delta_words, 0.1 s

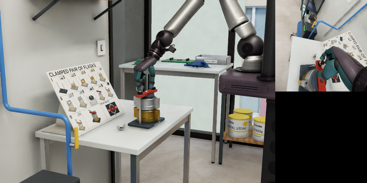R 30 295 1518, 1 100 0, -86 1 -50, 28, tips 15 16 124, 16 74 125, 6 44 74, -10 40 66, -22 39 59. Camera 482, 0 20 98, 100 0 0

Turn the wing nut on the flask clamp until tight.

R left 16 away 19 ccw 2 open 3t500500500i499506501m500500500r500499500l500499500
